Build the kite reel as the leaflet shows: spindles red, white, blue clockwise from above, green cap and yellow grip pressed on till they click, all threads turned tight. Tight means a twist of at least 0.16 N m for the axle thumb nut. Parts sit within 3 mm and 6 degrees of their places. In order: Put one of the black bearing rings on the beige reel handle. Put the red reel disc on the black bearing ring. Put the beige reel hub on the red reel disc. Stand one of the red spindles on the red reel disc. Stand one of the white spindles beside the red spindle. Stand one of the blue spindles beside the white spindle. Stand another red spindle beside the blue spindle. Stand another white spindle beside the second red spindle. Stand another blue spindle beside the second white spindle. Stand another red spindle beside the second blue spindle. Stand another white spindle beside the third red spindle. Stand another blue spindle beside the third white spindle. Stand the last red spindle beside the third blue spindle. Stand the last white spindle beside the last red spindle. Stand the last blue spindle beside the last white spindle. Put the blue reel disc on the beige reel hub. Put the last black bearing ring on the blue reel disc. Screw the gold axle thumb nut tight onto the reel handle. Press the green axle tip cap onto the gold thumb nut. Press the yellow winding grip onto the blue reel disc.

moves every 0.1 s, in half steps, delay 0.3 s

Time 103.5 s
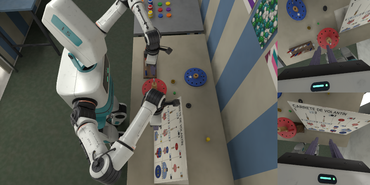C560 R504729335500600500496500400048e460669275 L504737423501600499475499403025e473662492

L499558585502514499500
L499562583500514500500
L500568580501514502500e466540547
L500572575503514501500
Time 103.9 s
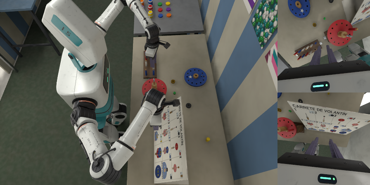C560 R504729335500600500496500400048e460669275 L504748443500600499464499407025e466672508

L498576569502514499500
L498578562502514499500
L498578550502514499500
L500574538500512500500e490528514
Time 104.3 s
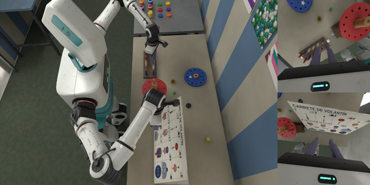C560 R504729335500600500496500400048e460669275 L504764459500600499454499411025e459682518

L501556521500508500500
L501536509
L501518502501502497500
hold
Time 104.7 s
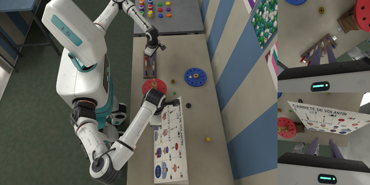C560 R504729336500600500496500400048e460669275 L504780468499600499447499415025e456688521

L499498498500500500500
hold
hold
hold
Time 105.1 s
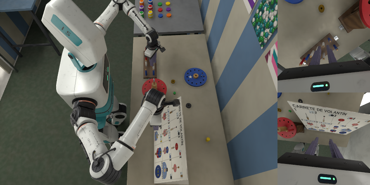C560 R504729335500600500496500400048e460669275 L504782468500600500446500416025e456689521

L503510501
L506522501
L504534502
L501538502
L500530500e504518500
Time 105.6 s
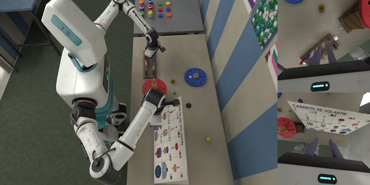C560 R504729335500600500496500400048e460669275 L505783468500600500446500416025e457690520

L500518500e499520503
hold
L500502500
hold
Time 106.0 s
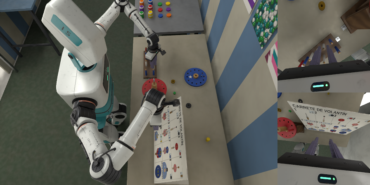C560 R504729335500600500496500400048e460669275 L505790468500600500446500416025e459694520

L500500500500500500483
hold
hold
hold
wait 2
